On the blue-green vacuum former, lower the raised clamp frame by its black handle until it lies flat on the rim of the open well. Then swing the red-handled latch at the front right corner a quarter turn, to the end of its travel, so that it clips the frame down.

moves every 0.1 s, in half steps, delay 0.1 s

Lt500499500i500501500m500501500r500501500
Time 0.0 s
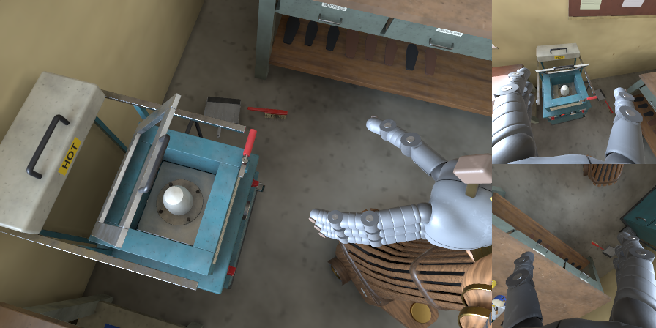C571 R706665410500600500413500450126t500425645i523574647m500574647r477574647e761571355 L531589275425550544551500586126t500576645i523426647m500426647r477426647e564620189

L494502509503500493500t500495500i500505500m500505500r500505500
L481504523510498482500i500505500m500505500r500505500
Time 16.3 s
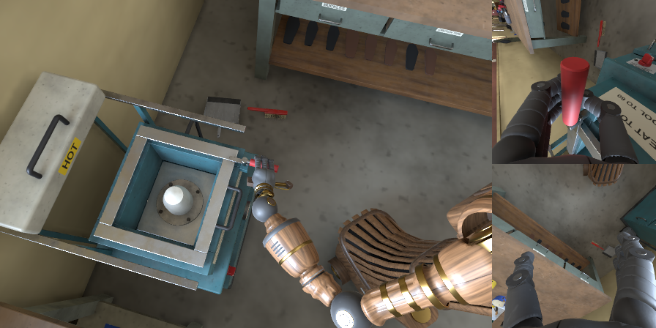C571 R706665411500600500413500450126t500425645i523574647m500574647r477574647e761571355 L513757337501557582485581444000t500504642i523503642m500492646r477496646e563702222

L502492492t500502500i500498500m500498500r500498500
L508492498t500503500i500497500m500497500r500498500
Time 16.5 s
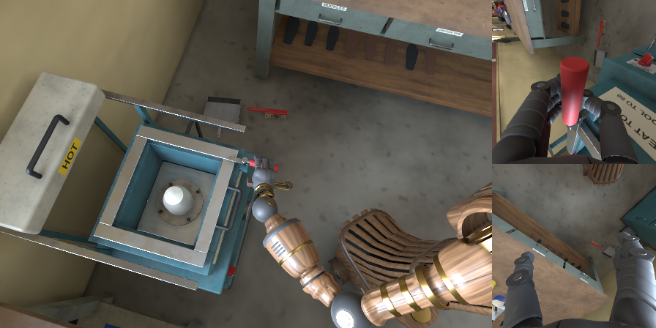C571 R705666411500600499414500450126t500425645i523574647m500574647r477574647e761571355 L513757336500557582485581443000t500505643i523502643m500491647r477495646e563703222

R501496495 L524494497t500503499i500497500m500496500r500498499
R502498499 L546496495t500509500i500487502m500492500r500491499
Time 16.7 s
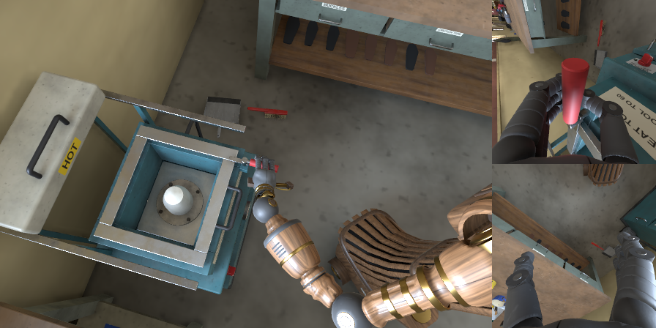C571 R706665411500600500414500450126t500425645i523574647m500574647r477574647e761571355 L514757336500557582485581444000t500508643i523501643m500490646r477492647e564703221

L569496494t500520500i500483502m500484500r500480499
L586494492t500529501i500471503m500478500r500480500
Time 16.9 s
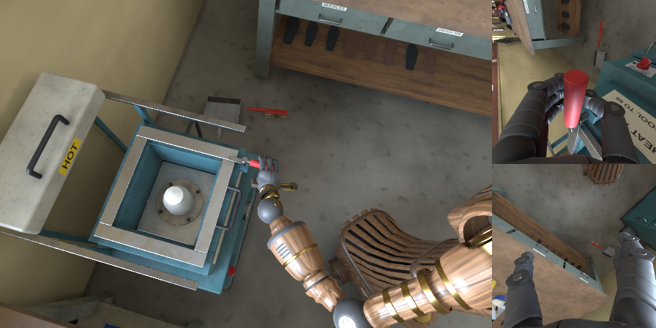C571 R706665410500600500414500450126t500425645i523574647m500574647r477574647e761571355 L518756335500557582485581444006t500511643i523497643m500487646r477491646e565702218

L594492497t500531501i500467502m500479501r500477501
L596492505t500530501i500472503m500472500r500474501
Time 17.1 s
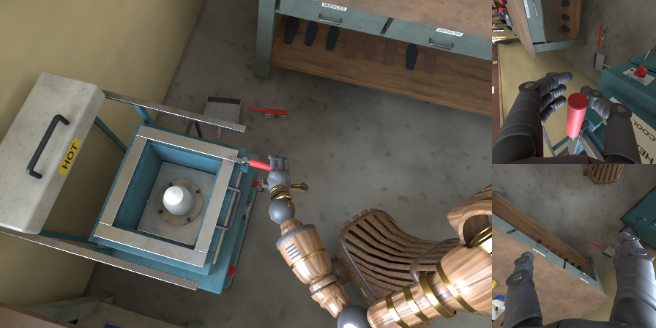C571 R706665411500600500413500450126t500425645i523574647m500574647r477574647e761571355 L528756335500557582485581443030t500524644i523484645m500476647r477477646e567701214

L595492510t500529501i500470501m500471500r500470501
L591490515t500530500i500473500m500469499r500472500
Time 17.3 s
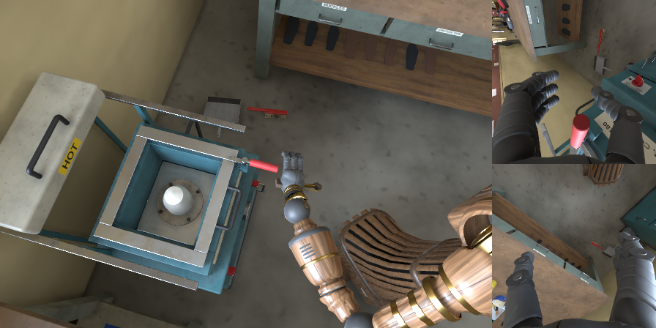C571 R706665410500600500413500450126t500425645i523574647m500574647r477574647e761571355 L539755335500557582485581444061t500541645i523464647m500463647r477464647e571702211

R500500500 L577490515t500525500i500474500m500474499r500475500
L554492507t500516500m500483499
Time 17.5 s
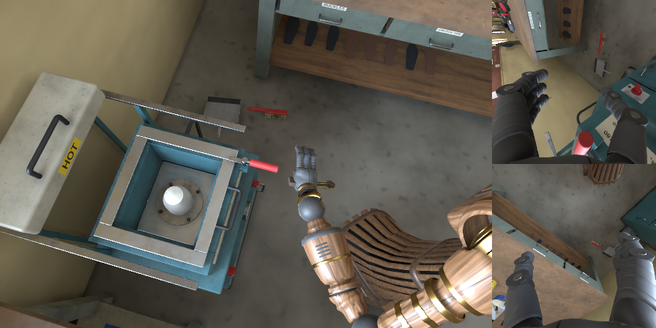C571 R706665411500600500413500450126t500425645i523574647m500574647r477574647e761571355 L549754337500557582485581444097t500558646i523447648m500443648r477445648e576705209

L529496501i500490500r500491500
R499498498 L509500499t500506499i500493499r500494499
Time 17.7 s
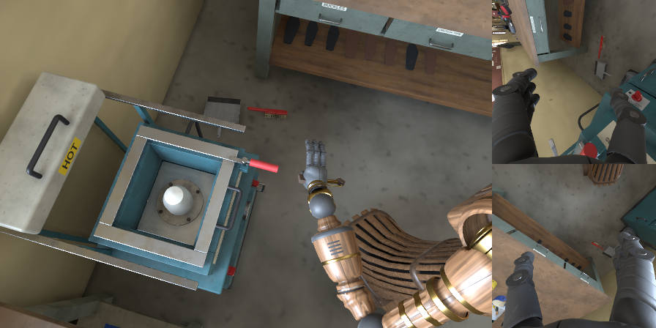C571 R706665411500600500413500450126t500425645i523574647m500574647r477574647e761571355 L555753338500557582485581444125t500571646i523433648m500428647r477432648e581708209

R496500500 L497500499t500503499
hold
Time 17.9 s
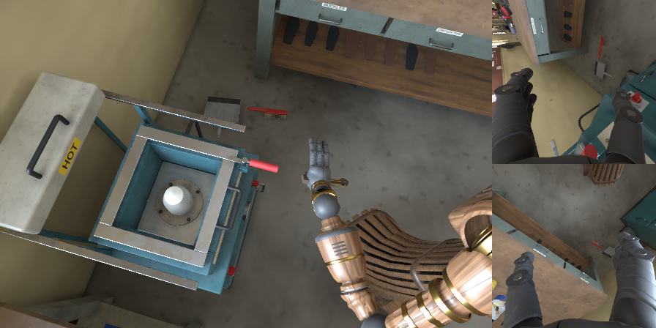C571 R707665410500600500413500450126t500425645i523574647m500574647r477574647e761571355 L557753338500557582485581444126t500574646i523428647m500426646r477428647e582709209

hold
hold
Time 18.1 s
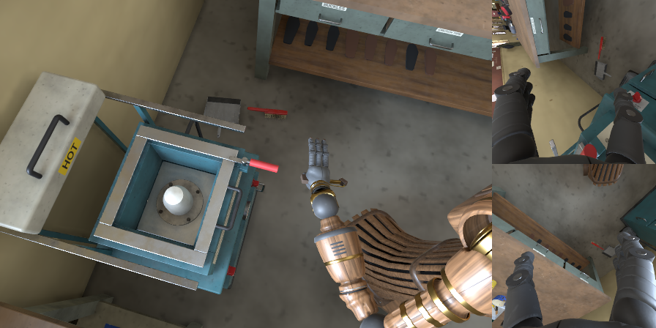C571 R706665411500600500414500450126t500425645i523574647m500574647r477574647e761571355 L556753338500557582485581444126t500575645i523426647m500426646r477426647e581708209

hold
hold
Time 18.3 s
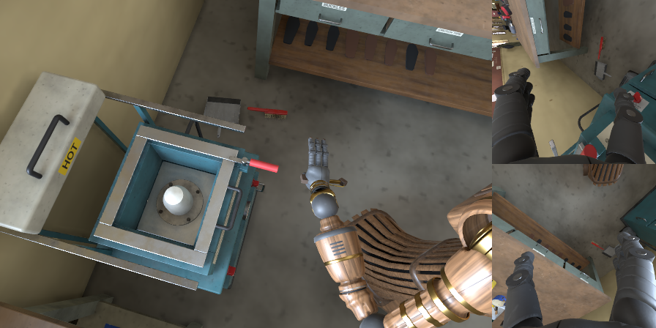C571 R706665411500600500414500450126t500425645i523574647m500574647r477574647e761571355 L556753338500557582485581444126t500575645i523426647m500426646r477426647e581708209

hold
hold
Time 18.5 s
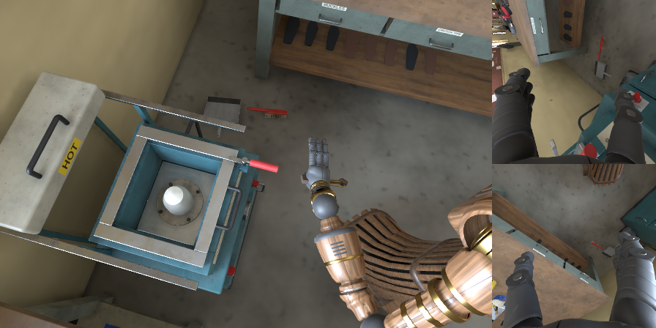C571 R706665410500600500414500450126t500425645i523574647m500574647r477574647e761571355 L556753338500557582485581444126t500575645i523426647m500426646r477426647e581708209

hold
hold
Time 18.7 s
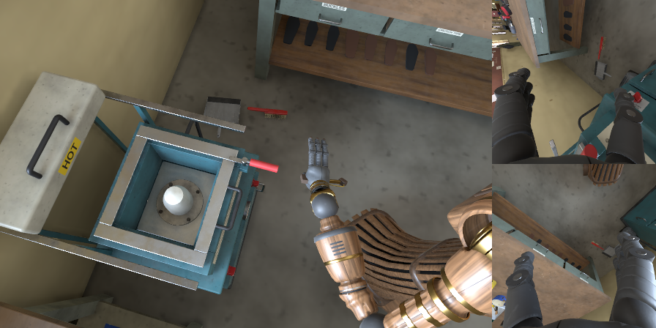C571 R706665411500600500414500450126t500425645i523574647m500574647r477574647e761571355 L556753338500557582485581444126t500575645i523426647m500426646r477426647e581708209

L503498498
L503500501
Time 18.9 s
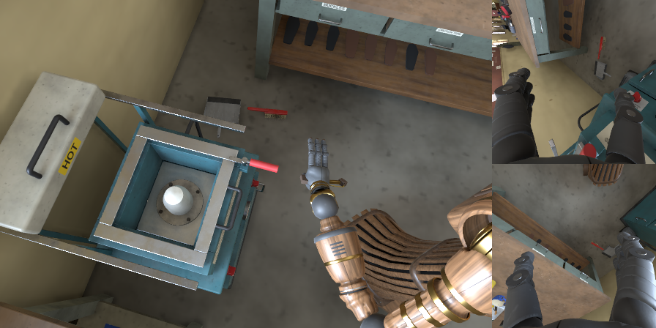C571 R705665411500600500414500449126t500425645i523574647m500574647r477574647e760571355 L556753338500557582485581444126t500575645i523426647m500426646r477426647e582708209

hold
L499500503
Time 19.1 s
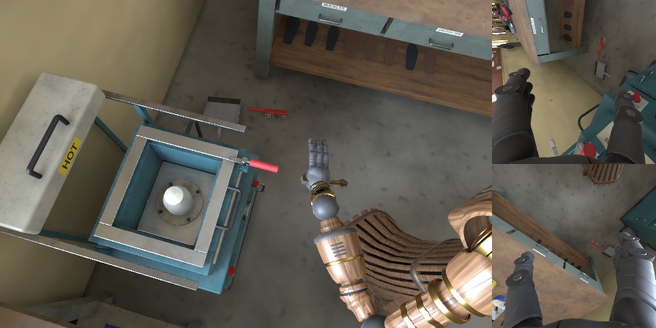C571 R706665410500600500414500450126t500425645i523574647m500574647r477574647e762571355 L556753338500557582485581444126t500575645i523426647m500426646r477426647e582708209

hold
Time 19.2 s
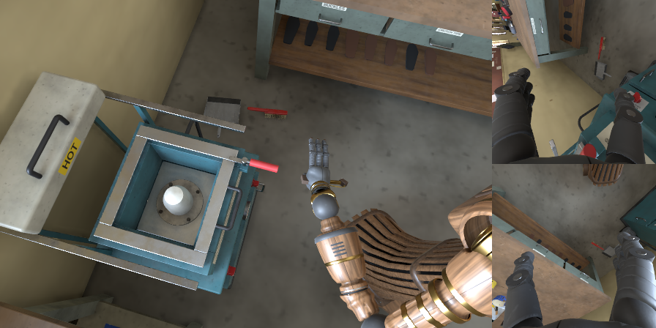C571 R706665410500600500414500450126t500425645i523574647m500574647r477574647e762571355 L556753338500557582485581444126t500575645i523426647m500426646r477426647e582709209

hold
hold
R499498498
hold
R498500501
hold
hold
hold
hold
hold
hold
L502498499
R500500500 L499498498
R498500501
hold
hold
hold
hold
hold
L501500502
hold
hold
hold
L501498497
R502498499
R501500502 L501500502
hold
hold
hold
R501498497
hold
hold
hold
L500500500
hold
hold
L501498497
hold
hold
L498500501
hold
hold
hold
hold
hold
hold
hold
L503498498
R504498495
R502500499
hold
hold
R500498500
hold
hold
hold
hold
hold
L499500498
hold
hold
R500500500
R503500498
R502498499 L502498499
L500498500
R497500502
hold
hold
hold
hold
hold
hold
hold
hold
hold
R504498495 L502498499
hold
L501500502
hold
hold
hold
hold
hold
hold
hold
hold
hold
hold
hold
R501498497
hold
R497500502
hold
hold
hold
hold
hold
L501500502
hold
L502498499
R501498497
R502498499
R501500502
hold
hold
hold
hold
L500500496
hold
L500500500
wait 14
L501498497
hold
hold
hold
hold
hold
hold
hold
hold
L502498499
L501498502
done
